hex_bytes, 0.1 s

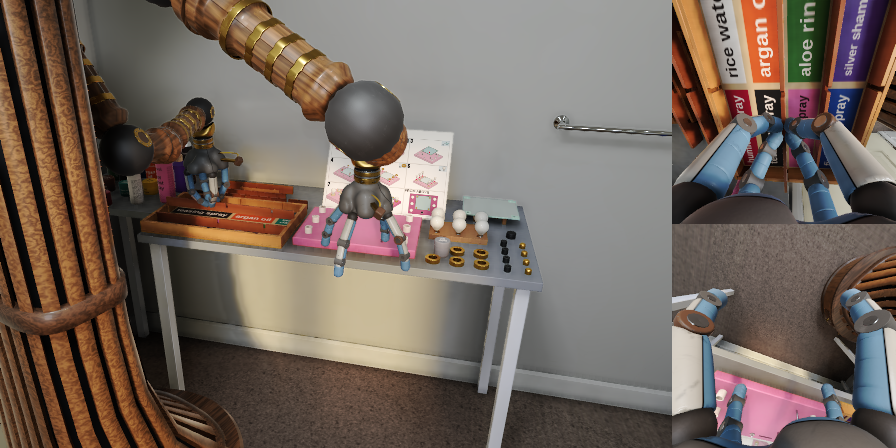R 75 558 1108, 0 100 0, -84 0 55, 195, tips 0 -110 179, 109 0 179, 0 109 179, -109 0 179. L -382 590 1508, 1 100 7, 50 5 -86, 4, tips 0 12 177, 13 -1 176, 1 -12 177, -12 1 177. Base. Camera 653, 1 40 92, 100 -2 0

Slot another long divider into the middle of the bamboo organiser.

8008008008008008000008008008008008008008008008008008008008098058197FD8127F9FFF800800800800800800800800800800800800800800800
